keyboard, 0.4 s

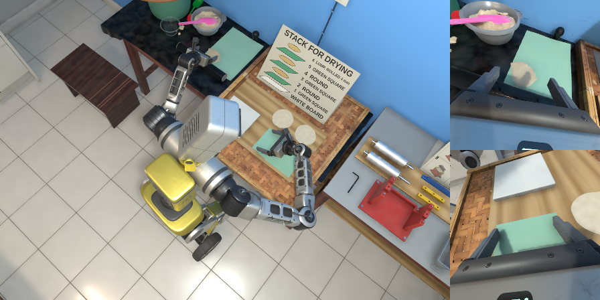R 251 1427 659, -62 59 52, 64 0 77, 110. L -44 1383 1126, 43 57 70, 85 0 -52, 100. Base. Camera 1471, 3 92 39, 100 -4 0

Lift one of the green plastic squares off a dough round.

R> f3 x3
